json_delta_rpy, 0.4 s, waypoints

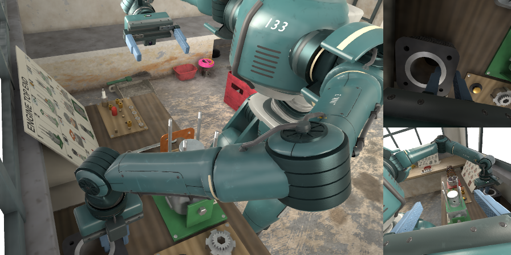R 315 -87 1069, 1 97 -26, 100 -1 -1, 110. L 528 183 808, 0 0 -100, -100 -6 0, 27. Base. Camera 563 511 1366, -39 -67 -63, -89 45 6

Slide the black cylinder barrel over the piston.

{"right": {"position": {"x": 0.0, "y": 0.0, "z": 0.1}}, "left": {"position": {"x": -3.1, "y": 0.0, "z": 3.0}, "grip": 0.14}}
